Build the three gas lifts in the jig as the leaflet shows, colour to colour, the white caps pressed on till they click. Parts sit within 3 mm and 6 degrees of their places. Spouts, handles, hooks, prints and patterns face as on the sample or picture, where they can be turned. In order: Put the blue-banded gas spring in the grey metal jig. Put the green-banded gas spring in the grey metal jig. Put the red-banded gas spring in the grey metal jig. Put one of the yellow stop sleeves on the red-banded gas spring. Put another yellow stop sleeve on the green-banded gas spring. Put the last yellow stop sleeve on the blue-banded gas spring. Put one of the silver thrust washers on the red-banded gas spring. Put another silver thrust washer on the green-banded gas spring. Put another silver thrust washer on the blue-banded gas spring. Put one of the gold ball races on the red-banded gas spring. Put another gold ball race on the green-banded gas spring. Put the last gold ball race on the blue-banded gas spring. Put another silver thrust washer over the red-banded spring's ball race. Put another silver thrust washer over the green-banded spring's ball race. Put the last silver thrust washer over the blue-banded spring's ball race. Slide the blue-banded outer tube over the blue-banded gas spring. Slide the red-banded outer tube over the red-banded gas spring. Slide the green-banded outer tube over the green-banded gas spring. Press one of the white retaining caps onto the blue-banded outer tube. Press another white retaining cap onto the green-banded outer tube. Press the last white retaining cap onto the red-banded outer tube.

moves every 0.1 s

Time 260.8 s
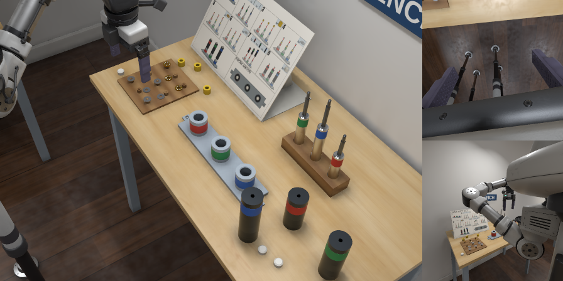C549 R453679465500600500565500424110e403653533

hold
R500498500
R500493500e500493500
R500486500e500485500
R500479500e500479500
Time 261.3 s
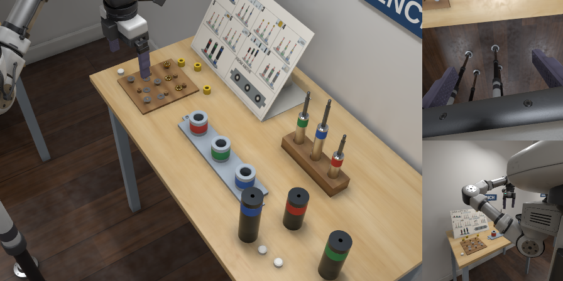C549 R454675465500600500565500424110e403650533

R500475500e500477499
R500473500e500476499
R500476500e500477500
R500477500e500477500
R500478500e500478500
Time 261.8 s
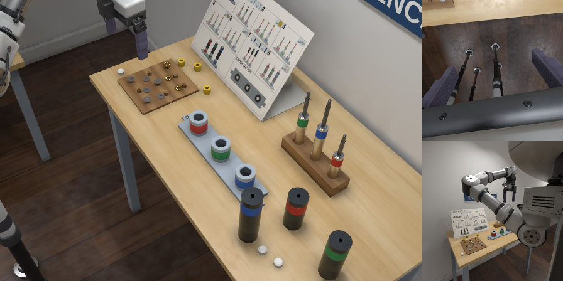C549 R454663465500600500565500424110e403638532

R500479500e500479500
R500480500e500480500
R500479500e500480500
R500479500e500479500
R500480500e500479500
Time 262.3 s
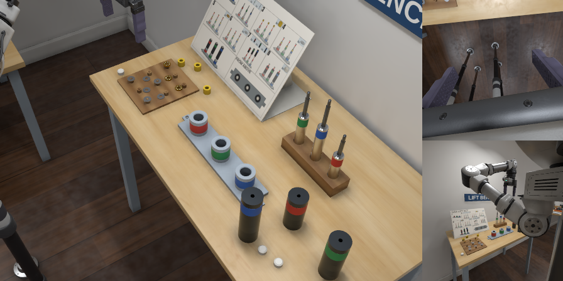C549 R453651465500600500565500424110e403627532

R500481500e500480501
R500484500e500481502
R500489500e500485502
hold
hold
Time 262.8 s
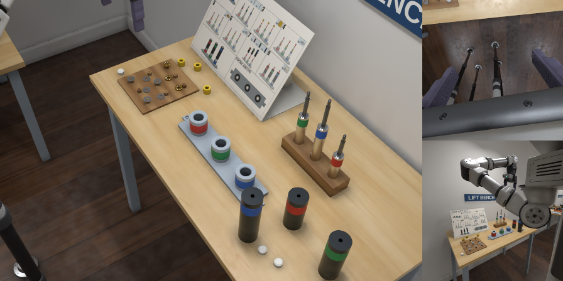C549 R453645465500600500565500424110e403619533

hold
hold
hold
B501499500
B503495498
B507489496
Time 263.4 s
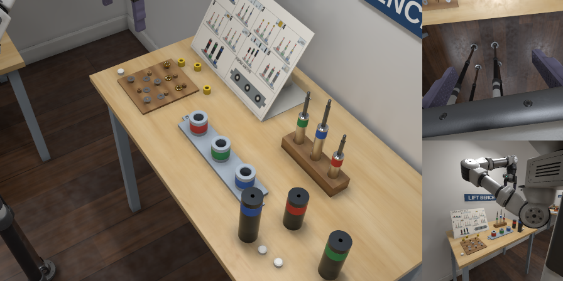C549 R455645464500600500564499424110e404619533

B511481494
B515475492
B518469490
B521465488
B523461487
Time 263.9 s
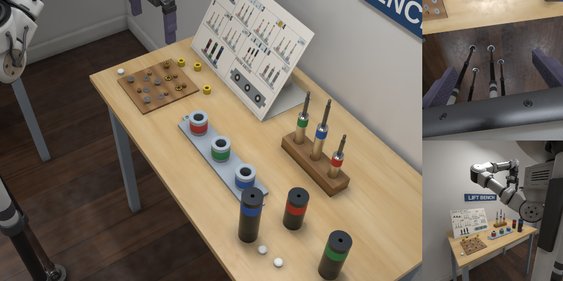C549 R472645454500600500562500421110e422619525

B524459486
B524457486
B524458486
B524459486
B523462487
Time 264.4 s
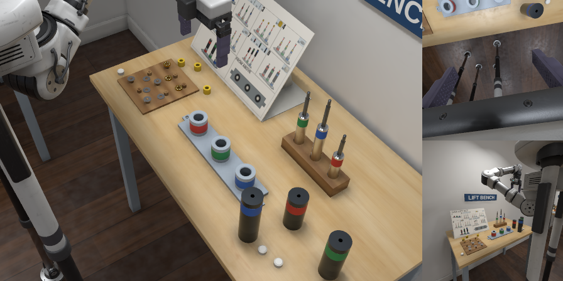C549 R495645439500600500558500419110e450619510

B520465488
B517470490
B514476492
B511483494
B507489496
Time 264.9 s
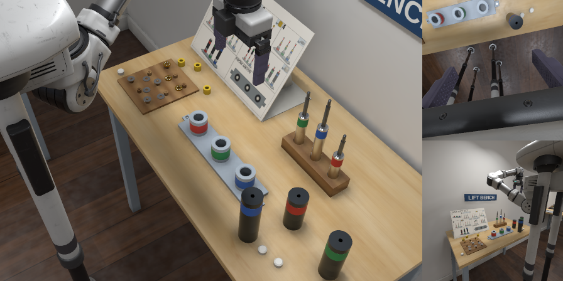C549 R512645426500600500555500417110e469619500

hold
hold
hold
hold
hold
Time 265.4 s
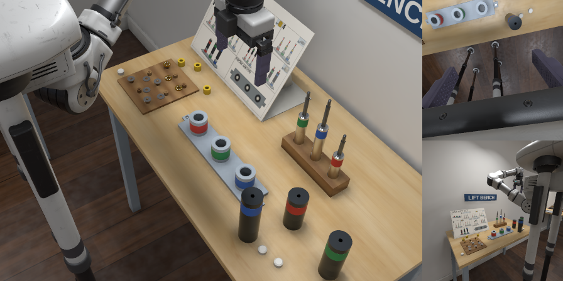C549 R513645426500600500555500416110e470619499

hold
hold
R501501501
R507506504
R514513508
R523520512500500501500
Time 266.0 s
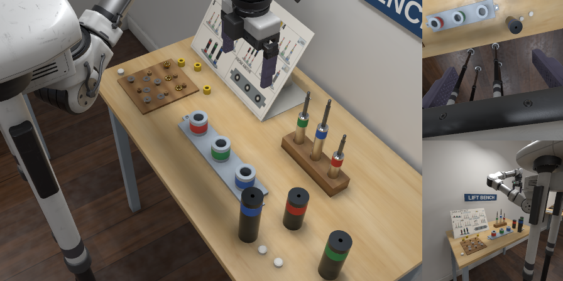C549 R517649428500600500555500416110e471621500

R531526516500500501460
R536530519500500500460
R537532520500500499460
R537532520500500499460
R537531520500500500460
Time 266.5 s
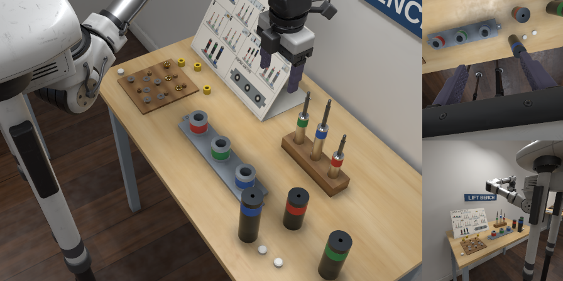C549 R535665438499600500555500416070e477631502

R537531520500500500460
R537532520500500499467
R537532520
R537531520
R537532520
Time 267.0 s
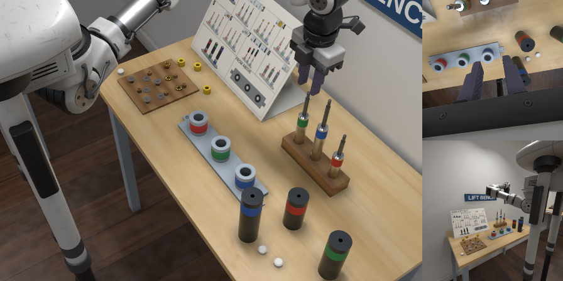C549 R554681449499600500555500416030e483641502

R537532520
R535530520
R532527518
R525520513
R517513509
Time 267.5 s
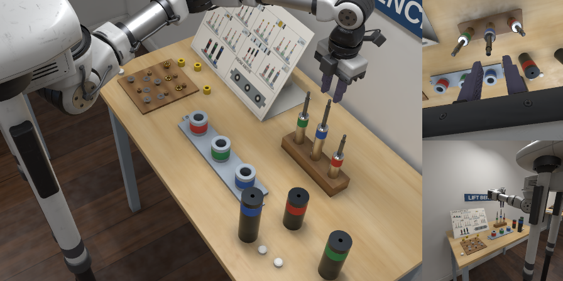C549 R570695458499600500555500417030e489650498

R508506504
R503502501
R500500500500500500500
hold
R500501500
R498508502
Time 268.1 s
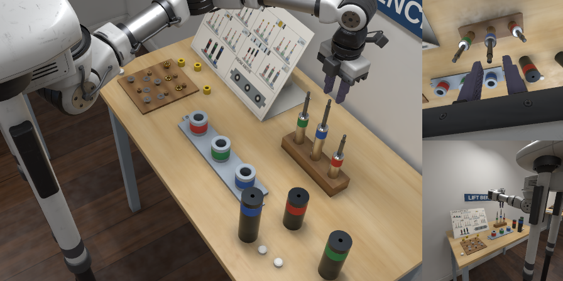C549 R571696459500600500555500416030e490650497

R496517503500500499500
R496524503
R499527501
R500529500
R500528499
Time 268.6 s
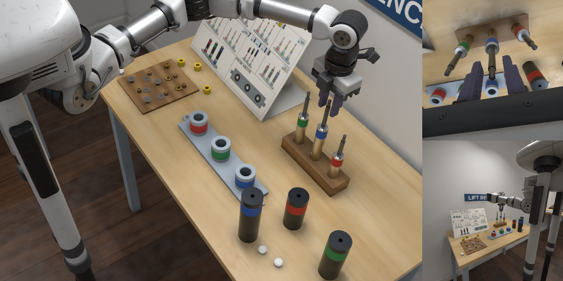C549 R570710460500600500555500417030e489656500

R500524500
R500519500
R500510500
hold
R500500500
R500500500500500500470
hold
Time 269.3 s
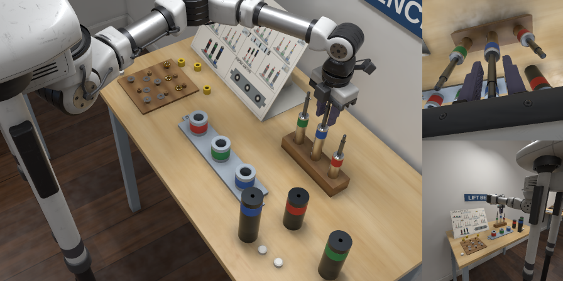C549 R570716460500600500555500416030e489660500

hold
hold
hold
hold
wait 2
R500490500
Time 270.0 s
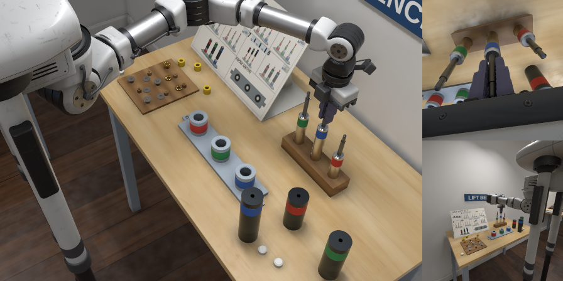C549 R570716460500600500555500417011e489660500

R500480500
R500470500
R497466499
R488468496
R476475492
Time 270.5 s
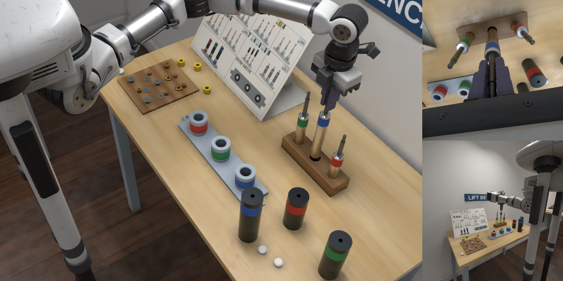C549 R569704459500600500555500417011e488653500

R464481488
R456485485
R452489483
R450492483
R450494483
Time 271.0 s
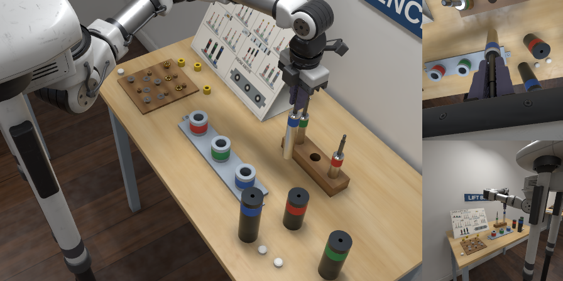C549 R546696451501600500555500416011e477649509

R451496483
R454499483
R458501485
R468502489
R479501493
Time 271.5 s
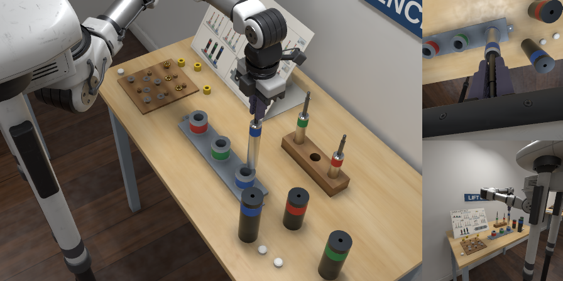C549 R524696443501600500555500416011e468648514

R489500496
hold
hold
hold
R500500500
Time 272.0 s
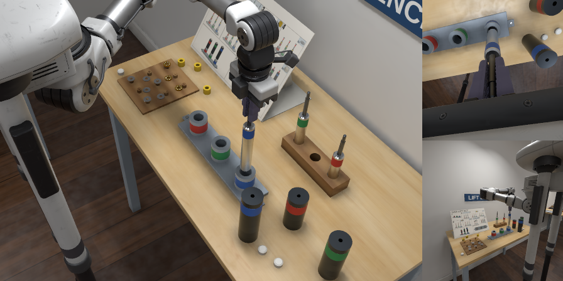C549 R521697442500600500555500416011e467648514

R501502500
R501504500
R501504500500499500500
R500504500
R500504500
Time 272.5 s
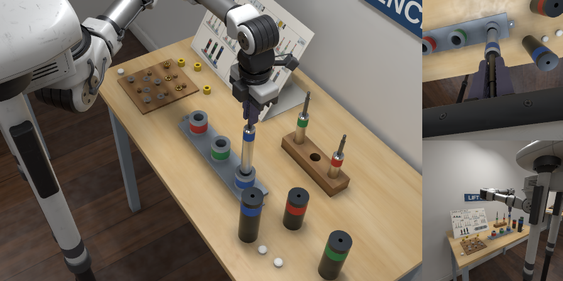C549 R522699442500600500556500417011e467649514

R500504500
R500504500
R500504500
R500504500
R500503500
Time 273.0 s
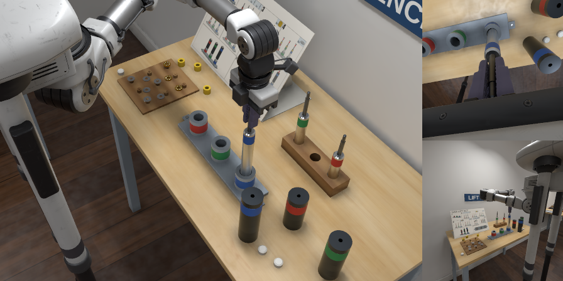C549 R522702442500600500556500417011e467650515

hold
hold
hold
R500507500
R500515500
R500520500
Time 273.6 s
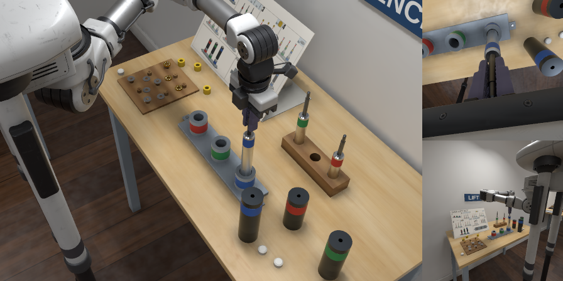C549 R522706442500600500556500417011e468652515

R500520500
R499518500
R499515499
R500508499
hold
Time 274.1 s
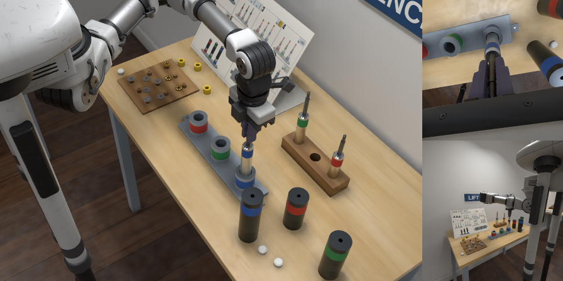C549 R522714442500600500556500417011e468656515

R500499500
hold
R500500500499500500519
hold
hold
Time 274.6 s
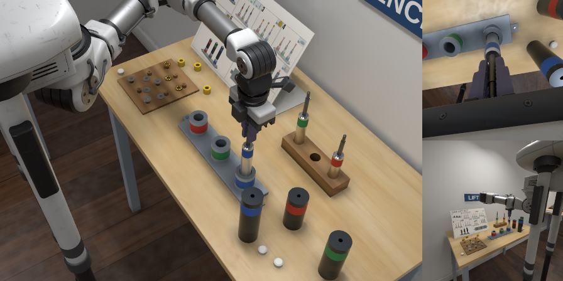C549 R522714443500600500556500417011e468656515

hold
hold
hold
hold
hold
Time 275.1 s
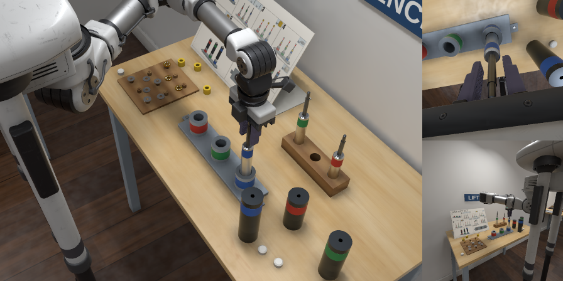C549 R522714442500600500556500417030e468656515

hold
hold
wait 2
R500490500
R500478500
R500466501
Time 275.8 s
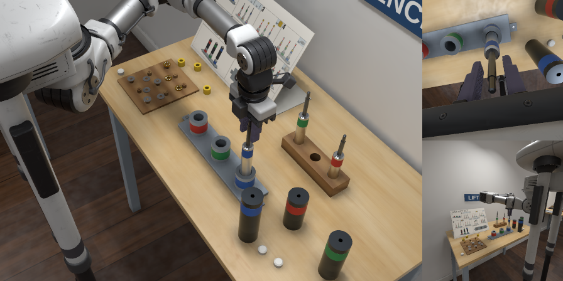C549 R522710442500600499556499417030e468654515

R500461501
R505466504
R512477510
R523489519
R532498526
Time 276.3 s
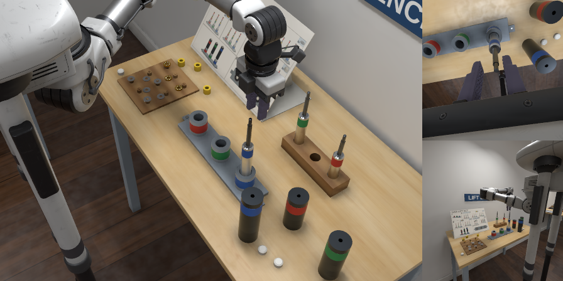C549 R527696447500600499556499417030e467648514

R539505531
R542509533
R542511534
R542512534501500499500
R541511533
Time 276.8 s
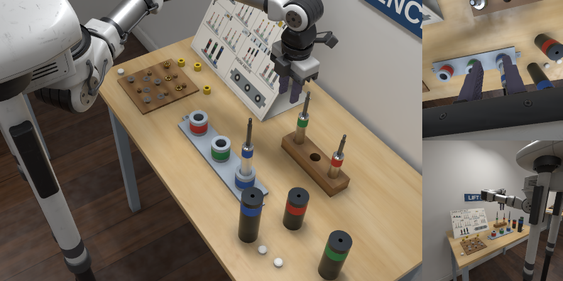C549 R547700464500600499556500417030e472652512

R538510531
R529509524
R520506516
R510503508
hold
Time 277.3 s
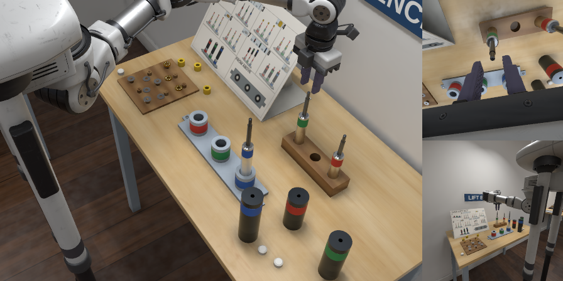C549 R561703475500600500556500417030e477654509

hold
hold
R500509500
R500519499
R500526499
